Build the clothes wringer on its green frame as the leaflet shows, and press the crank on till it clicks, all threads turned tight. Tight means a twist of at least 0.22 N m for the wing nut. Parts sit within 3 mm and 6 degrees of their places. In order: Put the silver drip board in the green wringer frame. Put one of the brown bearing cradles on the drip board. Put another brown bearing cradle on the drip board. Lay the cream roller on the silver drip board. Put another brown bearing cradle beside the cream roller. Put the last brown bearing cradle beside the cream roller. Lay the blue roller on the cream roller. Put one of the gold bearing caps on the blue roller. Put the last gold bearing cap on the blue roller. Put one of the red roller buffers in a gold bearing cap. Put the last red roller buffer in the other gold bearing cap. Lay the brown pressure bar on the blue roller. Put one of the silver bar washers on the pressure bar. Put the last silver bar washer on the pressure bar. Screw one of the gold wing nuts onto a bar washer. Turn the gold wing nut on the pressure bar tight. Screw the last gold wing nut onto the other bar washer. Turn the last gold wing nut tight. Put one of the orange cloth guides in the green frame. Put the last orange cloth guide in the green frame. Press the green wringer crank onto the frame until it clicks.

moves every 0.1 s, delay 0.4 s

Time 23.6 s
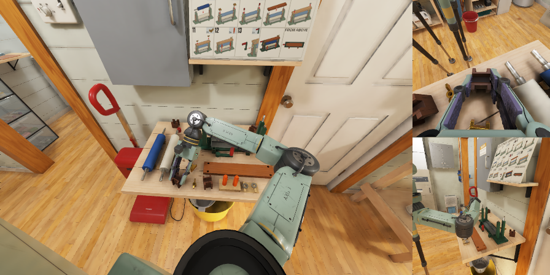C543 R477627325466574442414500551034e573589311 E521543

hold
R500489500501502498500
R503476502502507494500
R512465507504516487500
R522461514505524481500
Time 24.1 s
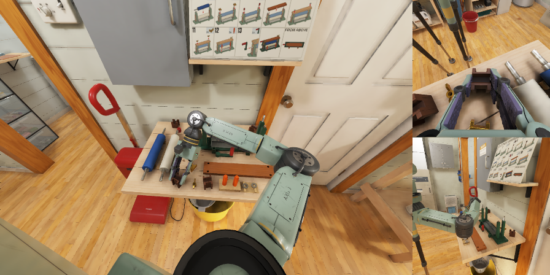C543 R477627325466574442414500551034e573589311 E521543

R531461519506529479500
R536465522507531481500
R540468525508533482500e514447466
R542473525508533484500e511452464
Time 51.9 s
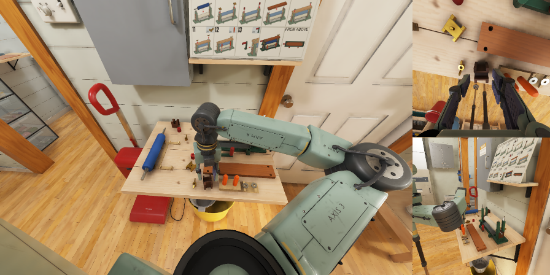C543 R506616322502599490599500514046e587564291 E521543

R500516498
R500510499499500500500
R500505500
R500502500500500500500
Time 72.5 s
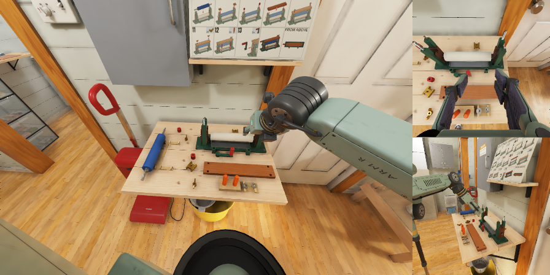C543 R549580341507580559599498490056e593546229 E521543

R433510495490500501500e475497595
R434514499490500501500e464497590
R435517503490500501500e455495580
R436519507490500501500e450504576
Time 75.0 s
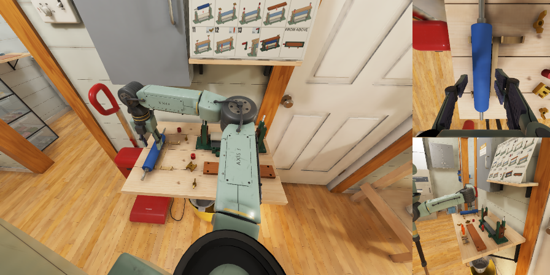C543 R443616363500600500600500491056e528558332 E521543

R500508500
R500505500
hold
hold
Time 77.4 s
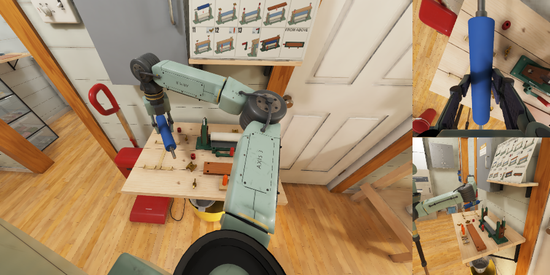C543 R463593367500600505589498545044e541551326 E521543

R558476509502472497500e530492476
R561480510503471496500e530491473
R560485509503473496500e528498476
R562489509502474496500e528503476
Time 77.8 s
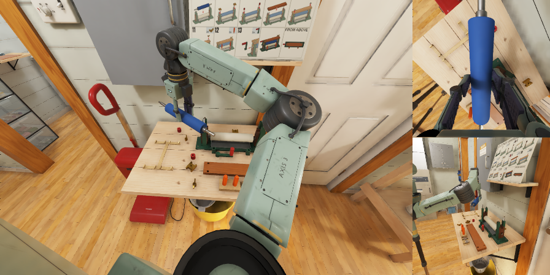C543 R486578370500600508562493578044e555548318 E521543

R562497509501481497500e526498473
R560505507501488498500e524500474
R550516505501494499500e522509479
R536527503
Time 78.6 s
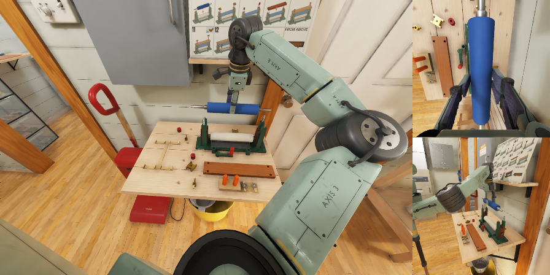C543 R534575377500599514509486599044e578548298 E521543

R500523500
R500518500
R499514499
R500508499
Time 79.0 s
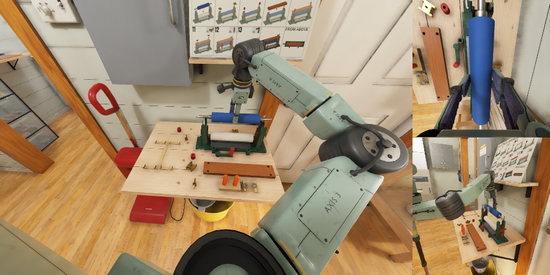C543 R538586377501599514509486599044e582555295 E521543

R500504500
R500501500
hold
hold
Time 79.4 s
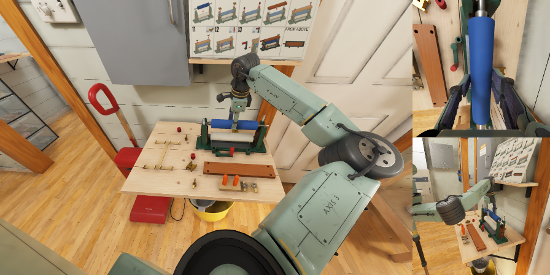C543 R537596377501599514509486599044e584559295 E521543

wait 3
R499500499
R498502499500499500500
R499504500
R499506500
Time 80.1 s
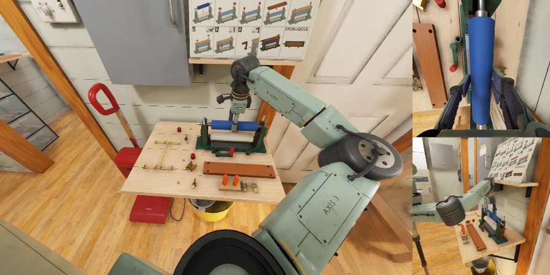C543 R538597377501599514509486599044e584560295 E521543

R499508499
R500510499
R500509500
R500507500
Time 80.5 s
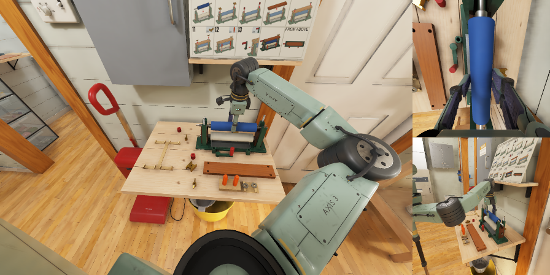C543 R537599377501599514508486599044e584561295 E521543

R500503500
R500501499
hold
hold
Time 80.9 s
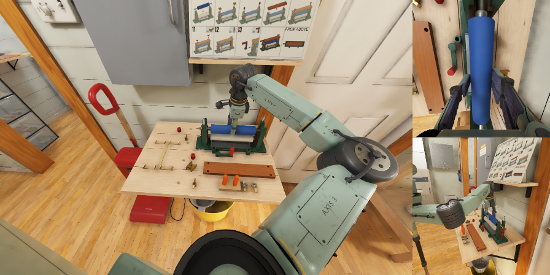C543 R537604377501599514508486599044e585563295 E521543

R500498500
hold
hold
hold
R500500500500500500510
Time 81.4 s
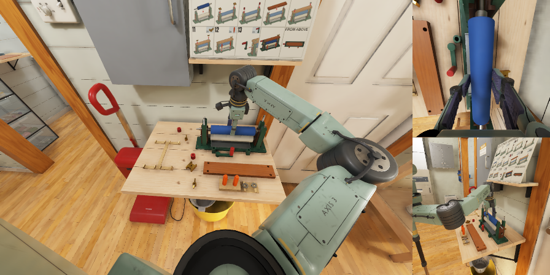C543 R537604377501599514508486599044e585564295 E521543

R500500500500500500507
hold
hold
hold
hold
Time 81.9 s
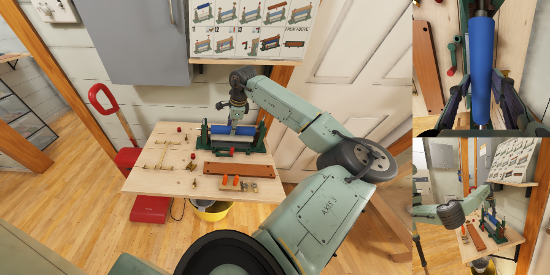C543 R537604377501599514508486599044e585564295 E521543

R500492499502501501495
R502484500504503501500
R506478505509508502500
R511478512513512504500
R515480518515515506500
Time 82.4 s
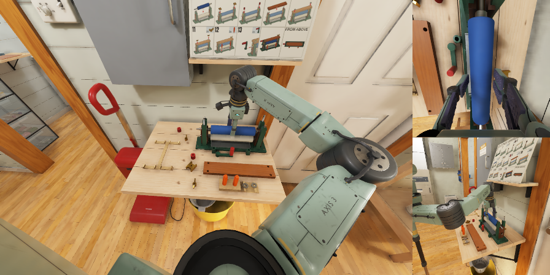C543 R537604377501599514508486599051e585564295 E521543

R518482522516518508500
R518487523515520509500
R515493522514520510500
R513499519511520511500
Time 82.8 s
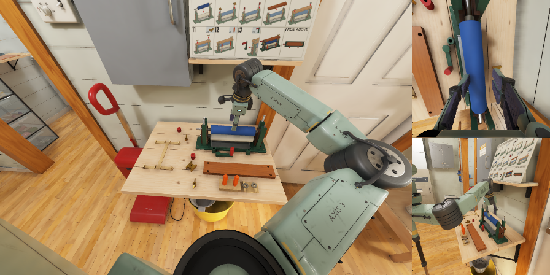C543 R539597379500597525519475595046e587562291 E521543

R511503517509521512500
R508509514506522513500
R505514511503522514500
R502519508499521513500
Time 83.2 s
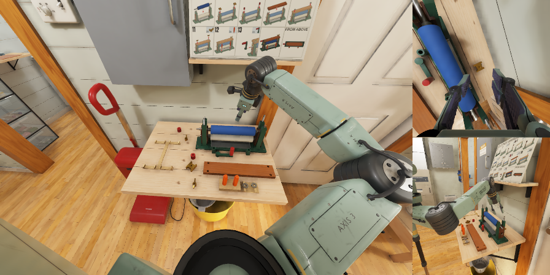C543 R547591388498589546547460579046e590564286 E521543

R500522506495521512500e496512510
R498525505492521512500e493511515
R497526504490521511500
R497526504487520509500
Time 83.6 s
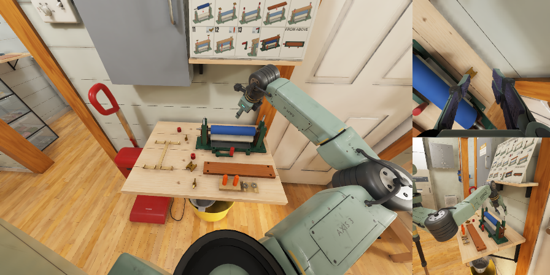C543 R550594394498584554576466555046e592570285 E521543

R497526504485519507500
R497523505484518505500
R498521506484518503500
R499514506487514502500
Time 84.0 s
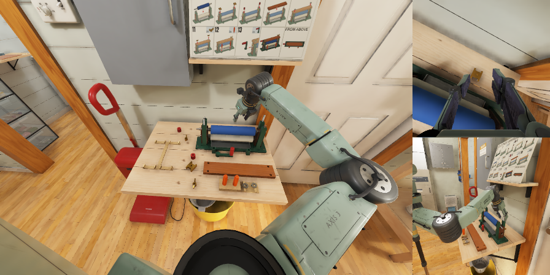C543 R550604397498589546594486531046e589574290 E521543

R500508505490510501500
R500503504494506500500
R500501502496504500500
R500500501498502500500
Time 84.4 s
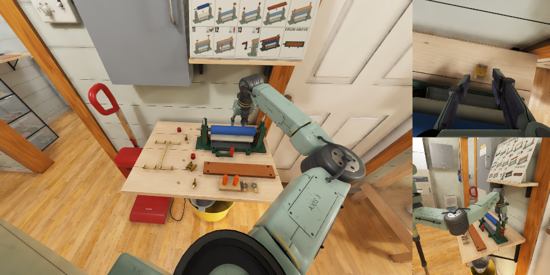C543 R549614398500596527600498509046e582574302 E521543

R500500501499501500500
R500500501
hold
R500500500500500500500
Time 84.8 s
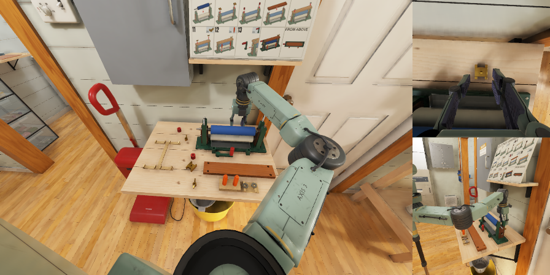C543 R549617400501599514600500495046e576573308 E521543

R500500500
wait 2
R500509501
R500518501
R500524501
R500522501
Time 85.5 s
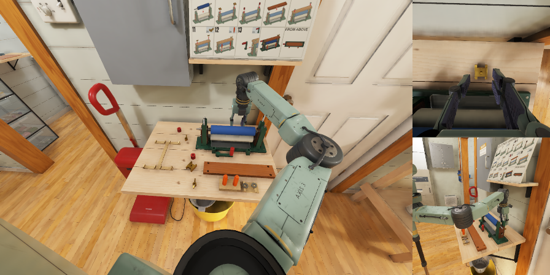C543 R549617401501599512600500494046e576573308 E521543

R500518501
R500511501
R500506500
R500504500
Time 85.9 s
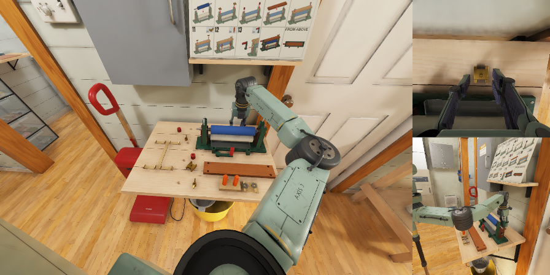C543 R549623401501599512600500494046e576576308 E521543

hold
hold
R500500500500500500480
hold
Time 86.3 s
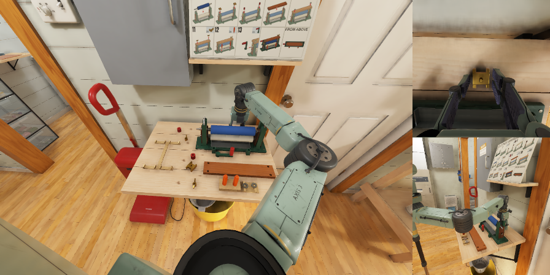C543 R549629401501599512600500494046e576578308 E521543

hold
hold
hold
hold
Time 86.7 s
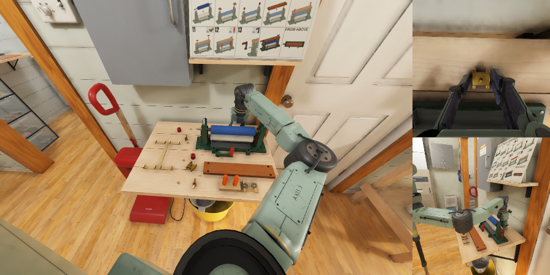C543 R549629401501599512600500494046e576579308 E521543

hold
hold
hold
hold
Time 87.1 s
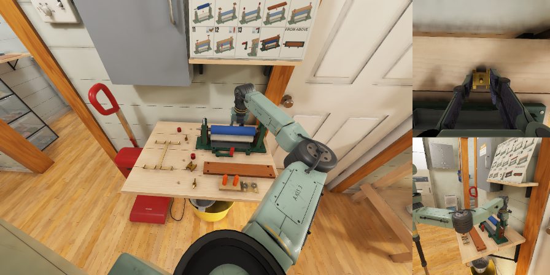C543 R549629401501599512600500494034e576579308 E521543

R501488501503500499500
R502476502507500498500
R506465504515500496500
R509460506522500495500e521491475
R509456504525500495500e524494469
R505456500525501495500
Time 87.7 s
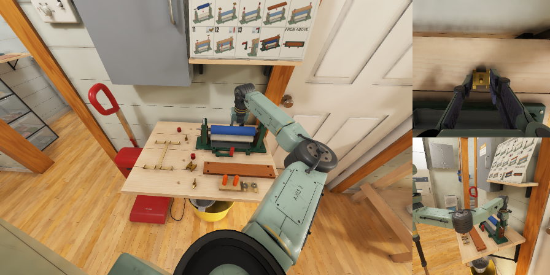C543 R549629401501599513600500494034e577578308 E521543

R499457492522501495500
R493460483518500496500
R490465475510500498500
R489470469501501500500
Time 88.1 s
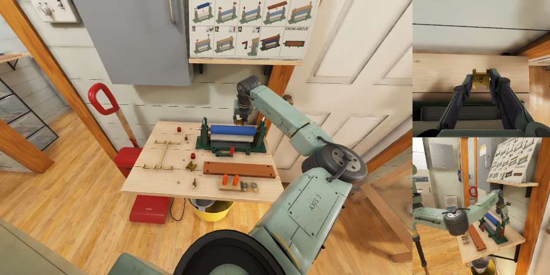C543 R552614403507593537600495493034e584573298 E521543

R493474464492501502500
R499479462484500504500
R509482465478500506500
R518484470474500507500
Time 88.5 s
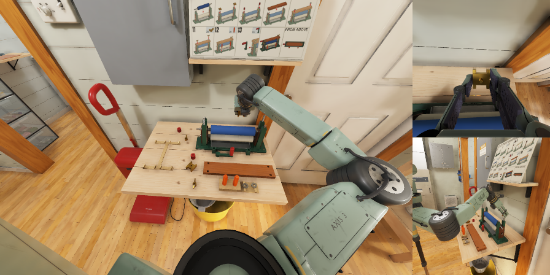C543 R550596399514577562599490490034e591570286 E521543

R527488477473500506500
R535489483475500506500e489475508
R540491490481500505500e492479503
R539493496490500503500
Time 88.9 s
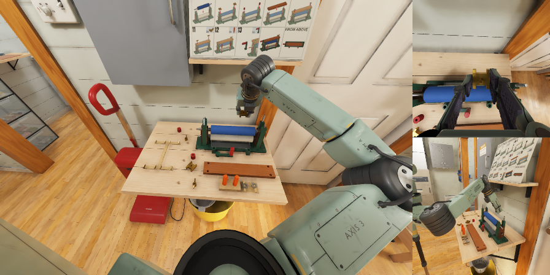C543 R549585382510587547599494490034e591561282 E521543

R529502499
R516511501
R507517501
R502519500
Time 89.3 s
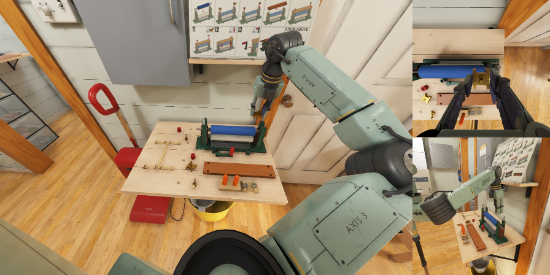C543 R563580374502599516600500491034e588553284 E521543

R500515500
R500510500
R499506500
R500504500
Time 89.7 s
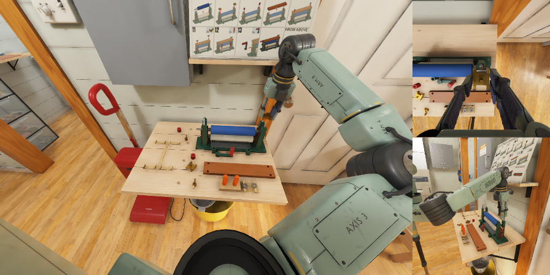C543 R571583374501599513600500491034e589555283 E521543

hold
hold
hold
hold
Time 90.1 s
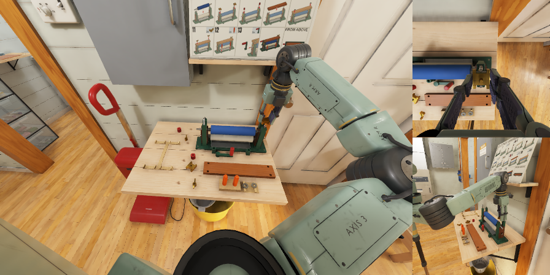C543 R571589374501599513600500491034e590557283 E521543

hold
R499501499
R499503499
R499505499
R500506500
R500506500
R500506500
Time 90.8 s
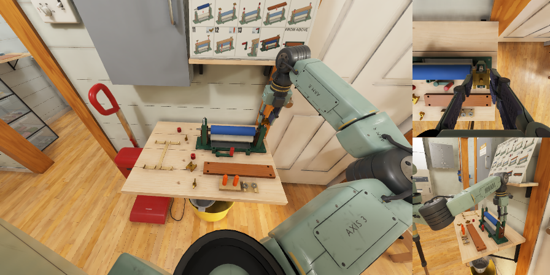C543 R571590374501599513600500491034e590558282 E521543

R500508500
R500511500
R500514500
R500514500
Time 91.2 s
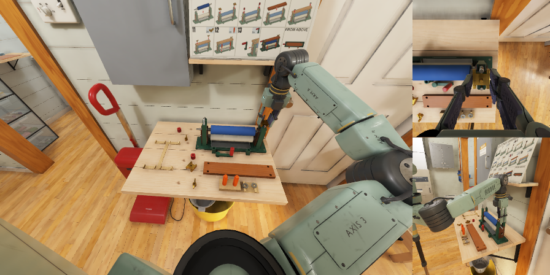C543 R571593374501599513600500491034e591559282 E521543

R500511499
R500508500
R500505500
R500504500
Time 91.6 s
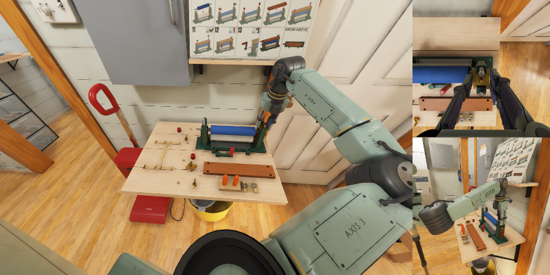C543 R571597374501599513600500491034e592561282 E521543

hold
hold
hold
R500500500500500500510
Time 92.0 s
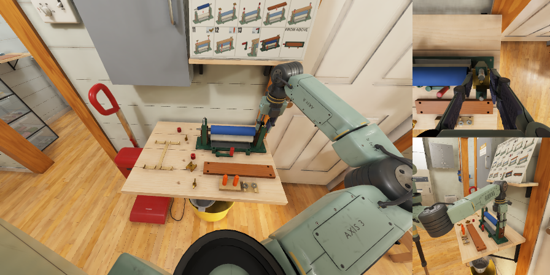C543 R571601374501599513600500491034e592563281 E521543

R501500500500500500505
hold
hold
hold
hold
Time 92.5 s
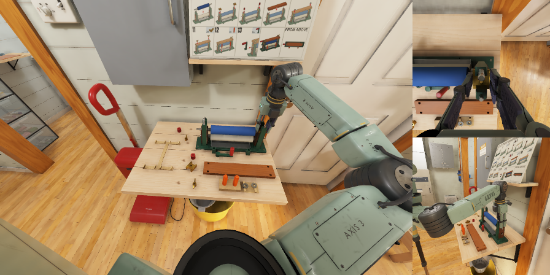C543 R571601374501599513600500491034e592563281 E521543

hold
R499488498500499500507
R498475495500496499500
R493463489499488498500
R487457482499479497500e495469491
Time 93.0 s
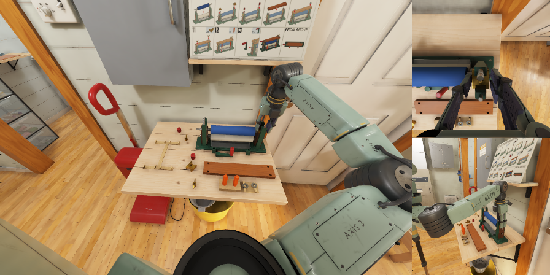C543 R572601374501599513600500491039e592563281 E521543

R475460473498470496500e496469486
R465466466498464495500
R457480464498462495500
R454492465497461495500
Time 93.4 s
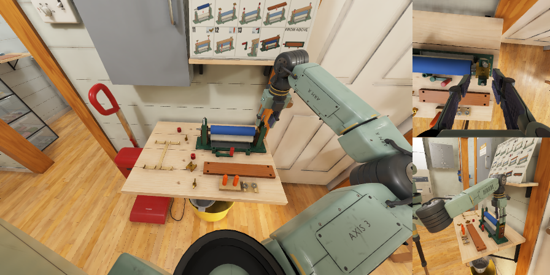C543 R569590371501599512600498503046e592559280 E521543

R452502468497461495500e499493496
R450509470497461496500e497492499
R449516473497462496500e497500508
R448521476497462496500
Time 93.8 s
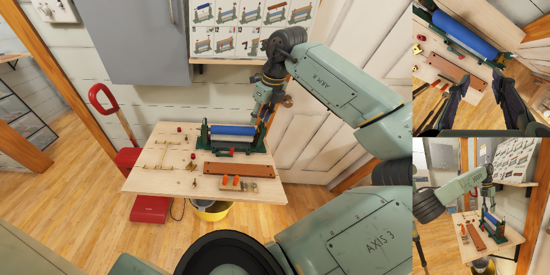C543 R554578357503599511585491552046e591549275 E521543

R446525479497461496500
R446527482497460497500
R448529487497461497500
R449530490498462496500
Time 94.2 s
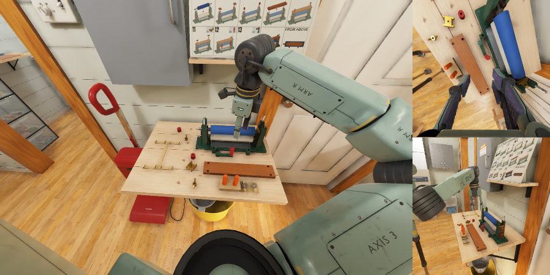C543 R533582345505599510543489590046e590547275 E521543

R451531494498462496500
R453531497498461496500
R459532503498463497500
R466532507498467497500
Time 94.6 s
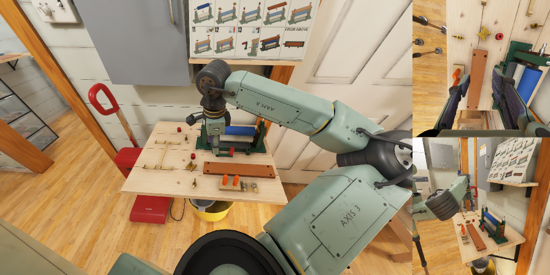C543 R511594339506599509487492599046e586552288 E521543

R479527508499475498500
R488522508499482498500
R495515506500490499500
R499510504500495500500
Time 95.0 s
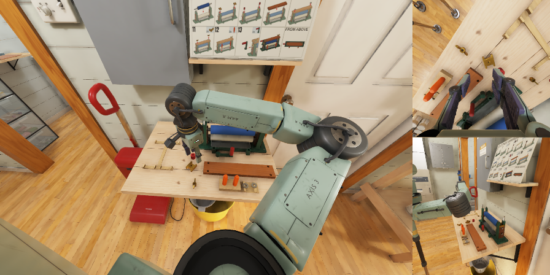C543 R492607338507599509437497577046e575557305 E521543

R500506502500497500500
R501503502
R500502501
hold
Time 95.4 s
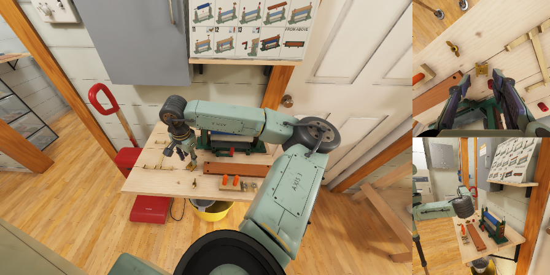C543 R487615341508599509421500561046e570562312 E521543

hold
hold
R501508500
R501518501
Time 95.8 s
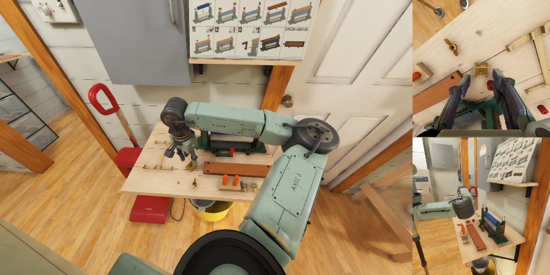C543 R488617342508599510419500559046e570563312 E521543

R501523501
R501521502
R501517501
R501512501
R501506501501499501500
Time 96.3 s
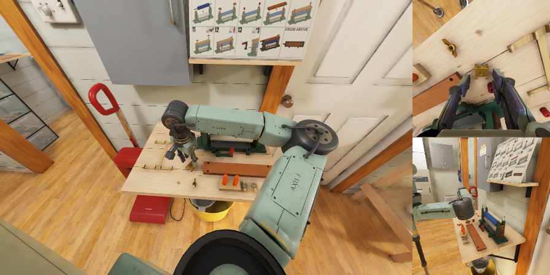C543 R488621342508599510419500559046e570565312 E521543

R501503500
R500502500500500500500
R500501500
hold
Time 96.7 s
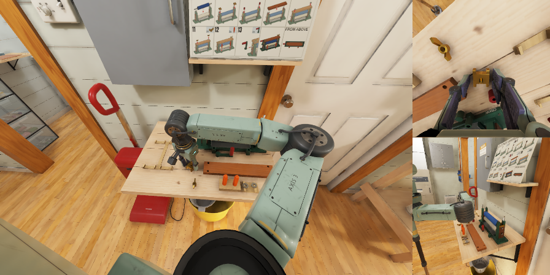C543 R488628342508599510419500559046e571569313 E521543

R500499500500500500480
hold
hold
hold
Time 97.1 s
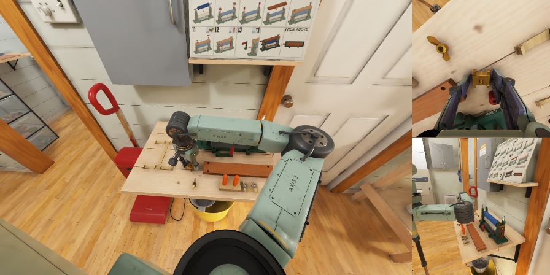C543 R488629343507599510419500559046e571569312 E521543

hold
hold
hold
hold
